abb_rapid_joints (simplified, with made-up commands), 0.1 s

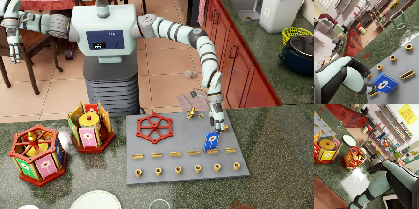R joints 146 117 -93 129 -113 105 -170, 386 -339 354, 0 0 -100, 100 0 0, 81, tips 13 -10 103, 18 89 104, 3 90 105. L joints 94 71 -84 57 104 -59 40, 697 461 160, 0 1 -100, -97 -23 0, 27, tips 13 -20 104, 17 -59 106, 3 -59 105. Torso joints 175. Base. Camera 1476 159 1036, -73 6 -68, 8 100 0
T_ROB_R: MoveAbsJ [145.8,117.1,-93.4,129.5,-112.9,104.5,-170.4], v10, fine, tool0;
T_ROB_R: g_MoveTo 80.6;
T_ROB_R: Set_thumb [12.6,-10.3,103.3];
T_ROB_R: Set_index [17.8,89.0,104.3];
T_ROB_R: Set_middle [3.4,89.6,105.3];
T_ROB_L: MoveAbsJ [93.5,71.4,-83.9,56.9,104.1,-58.9,40.0], v10, fine, tool0;
T_ROB_L: g_MoveTo 26.6;
T_ROB_L: Set_thumb [12.7,-19.7,104.4];
T_ROB_L: Set_index [17.4,-58.9,105.5];
T_ROB_L: Set_middle [3.4,-58.9,105.3];
Set_torso [174.8];
Set_base [0.0,0.0,0.0];

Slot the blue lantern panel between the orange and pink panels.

T_ROB_L: MoveAbsJ [93.6,71.4,-83.9,57.1,103.9,-59.0,40.3], v10, fine, tool0;
T_ROB_L: g_MoveTo 26.4;
T_ROB_L: Set_thumb [12.3,-19.8,104.5];
T_ROB_L: Set_index [17.4,-58.2,105.3];
T_ROB_L: Set_middle [3.4,-58.9,105.2];
Set_base [-0.1,0.0,0.0];
